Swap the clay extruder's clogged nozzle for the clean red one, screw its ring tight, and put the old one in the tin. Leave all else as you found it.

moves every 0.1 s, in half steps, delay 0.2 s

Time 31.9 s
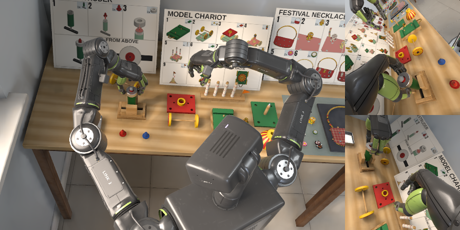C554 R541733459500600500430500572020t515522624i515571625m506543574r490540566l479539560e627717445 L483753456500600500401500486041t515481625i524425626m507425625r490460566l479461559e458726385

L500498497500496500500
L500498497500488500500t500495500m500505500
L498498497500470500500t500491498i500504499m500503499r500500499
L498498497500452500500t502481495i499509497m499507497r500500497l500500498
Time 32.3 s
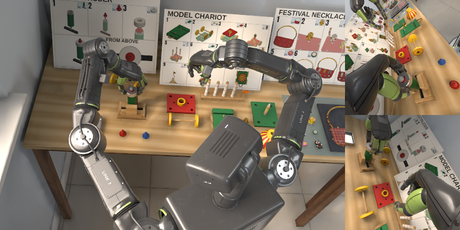C554 R541733459500600500430500572020t515522624i515571625m506543574r490540566l479539560e627717445 L483753456500600500402500481035t515479625i524429626m507428626r490460566l479461559e456726384

L499498496500430500500t503475493i499512497m499510496
L501498494500416500500t503479494i498511497r500500497l501500497
L501498494500410500500t503478494i498513497m500512496r500500497
L502498496500408500500l501499498
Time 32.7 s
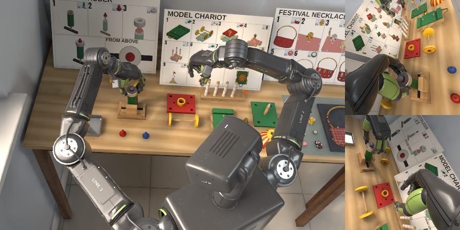C554 R541733459500600500430500572020t515522624i515571625m506543574r490540566l479539560e627717445 L483753456499600500422499438032t515476624i524429625m506428625r491460563l479461557e445727374

L502498499499408498500r500500497l500500498
L502498499499408498500
L503500498499408498500t502480494i499511497m500510497r499500497l500500498
L503500498500408500500t502480495i499511498l500499498
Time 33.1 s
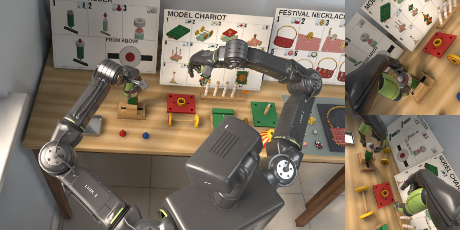C554 R541733459500600500430500572020t515522624i515571625m506543574r490540566l479539560e627717445 L483753456500600500478500402032t515476624i524430625m506429625r491460560l479461554e441720367

L503500498498406501500t503481495r500499498
L502500499497408500500i498510498l500499499
L502500499497408500500t504482496m499509498r500499499l500499499
L502500499497408500500t503483496i499509498r499499499
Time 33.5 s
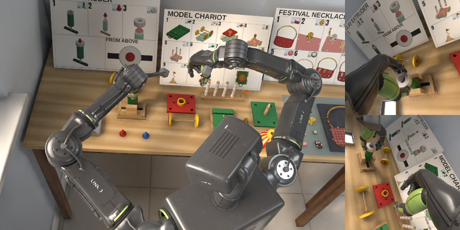C554 R541733459500600500430500572020t515522624i515571625m506543574r490540566l479539560e627717445 L483752456500600500546500411032t514477624i524430626m506429625r490459557l479460552e448712371

L503500498497406500500i499509498m500508498r499499499l500499499
L502500496497406500500t503484496r500499499
L502502496497406500500i499508498m500507498r500498499
L502502499497408500500t503485496
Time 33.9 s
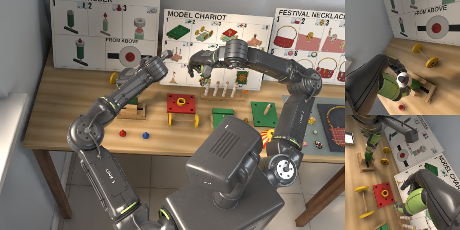C554 R541733459500600500430500572020t515522624i515571625m506543574r490540566l479539560e627717445 L483752456500600501592500461033t515477624i524430626m506429625r490458556l478458551e462709382

L503502498497414500500
L502502496497426500500t502483496
L502502496496444498500t503481496i498509498m500508498
L502502496499470498500t503478494i498511497m500509497
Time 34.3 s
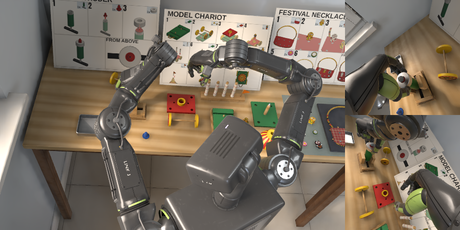C554 R541733459500600500430500572020t515522624i515571625m506543574r490540566l479539560e627717445 L483752456499600501598501522033t515477624i524430625m506429625r490457556l478458551e479710391

hold
L502502496t503480494
hold
Lt502486497i499507499m500506499e507494500
